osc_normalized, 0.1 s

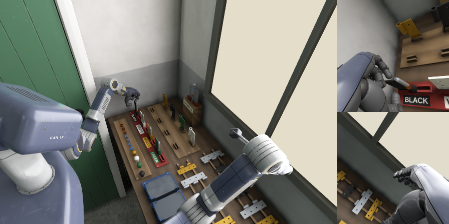R 582 -198 1170, 0 0 -100, 100 0 0, 96, tips 15 -12 123, 21 106 124, 4 106 125, -13 107 122, -28 104 102. L 488 585 979, 5 2 -100, -94 -34 -5, 17, tips 17 -25 107, 17 -69 108, 6 -44 74, -10 -40 66, -21 -39 59. Base. Camera 134 -327 1749, 42 63 -66, 83 -55 0

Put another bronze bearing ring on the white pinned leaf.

[0.000, 0.000, 0.000, 0.000, 0.000, 0.000, -1.00, 0.000, 0.000, 0.000, 0.000, 0.000, 0.000, 0.000, 0.000, 0.000, 0.000, 0.000, 0.000, 0.000, 0.000, 0.000, -0.107, -0.030, -0.039, 0.003, -0.001, 0.090, 0.64, 0.000, 0.000, 0.000, 0.000, 0.000, 0.000, 0.000, 0.000, 0.000, 0.000, 0.000, 0.000, 0.000, 0.000, 0.000, 0.000, 0.000, 0.000]
